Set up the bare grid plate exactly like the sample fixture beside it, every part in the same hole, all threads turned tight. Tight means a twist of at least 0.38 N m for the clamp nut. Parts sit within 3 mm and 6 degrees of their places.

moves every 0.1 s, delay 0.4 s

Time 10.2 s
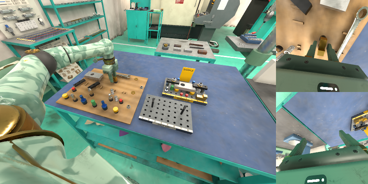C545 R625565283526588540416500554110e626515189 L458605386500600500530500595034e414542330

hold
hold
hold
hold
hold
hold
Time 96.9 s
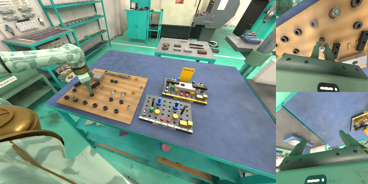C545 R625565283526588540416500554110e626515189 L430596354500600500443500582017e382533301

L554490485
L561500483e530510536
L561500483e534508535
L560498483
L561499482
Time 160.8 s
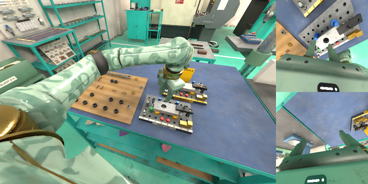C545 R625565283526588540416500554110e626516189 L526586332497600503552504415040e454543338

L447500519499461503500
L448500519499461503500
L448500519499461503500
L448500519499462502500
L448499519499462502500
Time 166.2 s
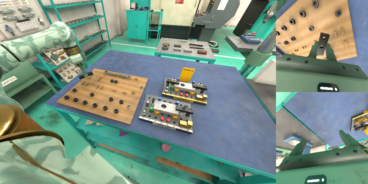C545 R625565283526588540416500554110e626515189 L431584368510599494453509588026e389535310

L560499475501515501500
L560499475501515501500
L559499474501516501500
L559499474501516501500
L559499475502515500500
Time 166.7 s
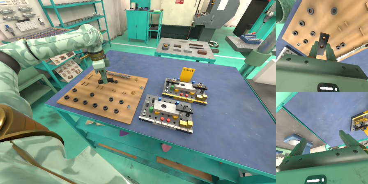C545 R625565283526588540416500554110e626515189 L463584355505600495480506598026e400534322

L559500475502515500500
L558501475502515500500e555495516
L552502478501514500500
L543503481501512500500
L530506486501508500500
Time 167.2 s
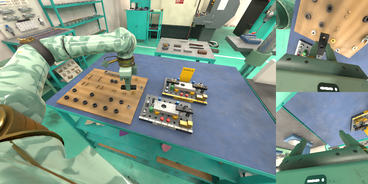C545 R625565283526588540416500554110e626515189 L495584341501600497509502600026e426533335

L518508491501504499500
L508505496
hold
L500499499
hold
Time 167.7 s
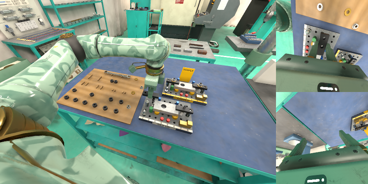C545 R625565283526588540416500554110e626515189 L518587332500600500529501596026e447533338

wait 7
L499501499
L499503499500501501500
L499504499
L499503499
L499503500
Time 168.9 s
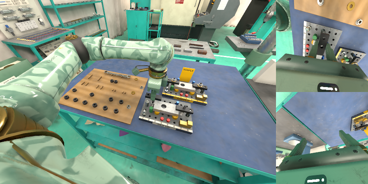C545 R625565283526588540416500554110e626515189 L519588331501600500530500595026e447533338

L500503500
hold
hold
hold
L499502499500500501500
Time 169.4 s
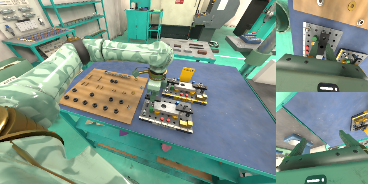C545 R625565283526588540416500554110e626515189 L519591331500600500530500595026e448535338

L500504500499500503500
L501506500498500504500
L501506500498500504500
L501507500
L501507500
L500506500502499497500
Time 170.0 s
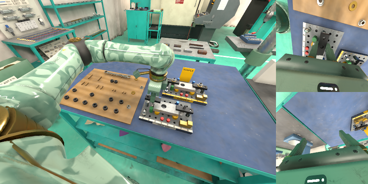C545 R625565283526588540416500554110e626515189 L519593331496600498530503595026e450535338

L500506500503499494500
L499505500502500495500
L499504500
L500503500
hold
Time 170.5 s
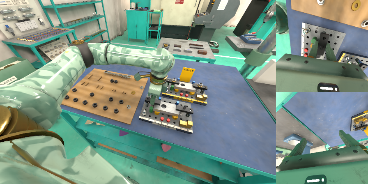C545 R625565283526588540416500554110e626515189 L519597331498600499530501595026e449538338

L500501499
hold
hold
L500502500500500500514
hold
hold
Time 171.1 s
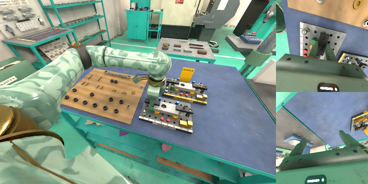C545 R625565283526588540416500554110e626515189 L519598331500600500530500595026e448539338

hold
L499494499
L499485499
L496477503
L490473510
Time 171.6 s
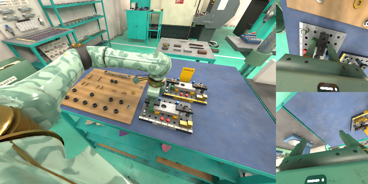C545 R625565283526588540416500554110e626515189 L519598331500600500530500595040e448540338

L481477520
L473488529
L468496534
L467501535
L469508534500500500500
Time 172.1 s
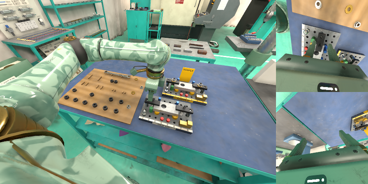C545 R625565283526588540416500554110e626515189 L515587336500600500530500595040e443533338

L471518531
L477526524
L485532516
L492530508
L497523503
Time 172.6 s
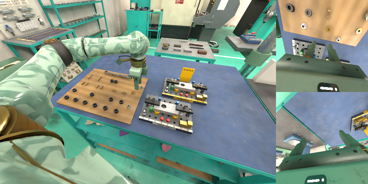C545 R625565283526588540416500554110e626515189 L498591354500600500530500595040e428537336

L499514501
hold
hold
L500499499
hold
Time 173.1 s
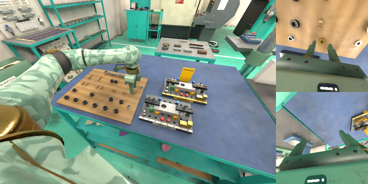C545 R625565283526588540416500554110e626515189 L493604359500600500530500595040e426544334

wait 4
L499506500
L499512500
L500512500
L500509500
L500505500
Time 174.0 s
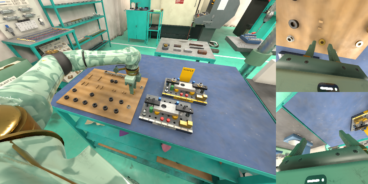C545 R625565283526588540416500554110e626515189 L493606359500600500530500595040e426544334

hold
hold
L499500500500500500460
hold
hold
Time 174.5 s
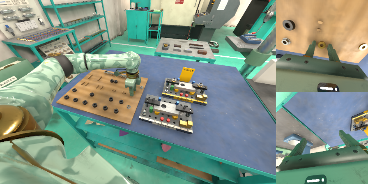C545 R625565283526588540416500554110e626515189 L493610360500600500530500595040e426546334

hold
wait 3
L500490499
L501479499
L505468497
L510461493
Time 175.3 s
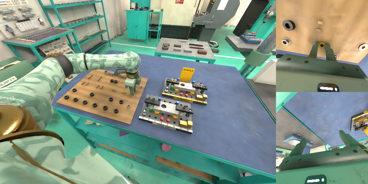C545 R625565283526588540416500554110e626515189 L493610360500600500530500595025e426546334

L520459486
L531462479
L540474474
L546486470
L549494468
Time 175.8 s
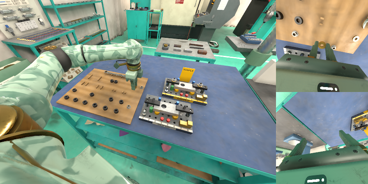C545 R625565283526588540416500554110e626515189 L498593356500600500530500595025e429538336

L549498468
L549500468
L548500468
L547500469
L546501470
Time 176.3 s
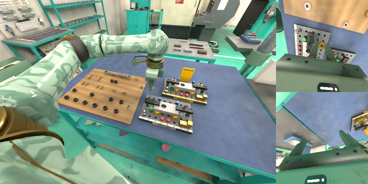C545 R625565283526588540416500554110e626515189 L523585340499600500530500595025e452532338

L541503473
L533504478
L522506485
L513508492
L506505497
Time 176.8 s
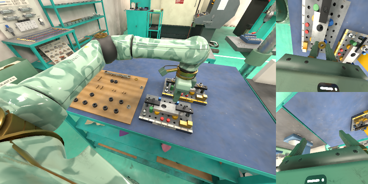C545 R625565283526588540416500554110e626515189 L550586323499600500530500595025e477531333

hold
hold
hold
hold
hold
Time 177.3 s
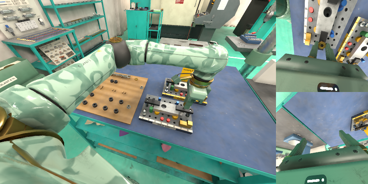C545 R625565283526588540416500554110e626515189 L555588319500600500530500595025e484532330

hold
hold
L500501500
L500503501
L499504500
L499503500
L500503500
L500504499
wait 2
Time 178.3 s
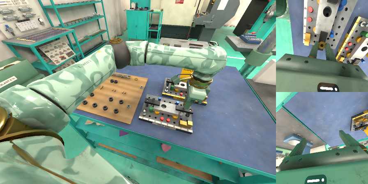C545 R625565283526588540416500554110e626515189 L555590320500600500530500595025e484533330

hold
L499505500
L499510500
L500511500
L500508500
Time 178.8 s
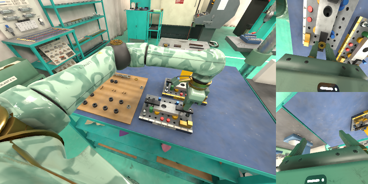C545 R625565283526588540416500554110e626515189 L555591320500600500530500595025e484534330

hold
L499501500
hold
hold
L499501500500500501515
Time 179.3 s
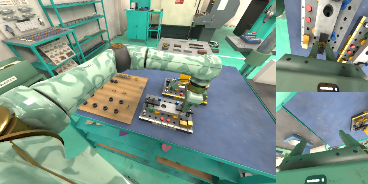C545 R625565283526588540416500554110e626515189 L555596320500600500530500595025e484537330

hold
hold
L500499499
L500493499
L500483500
L494477507
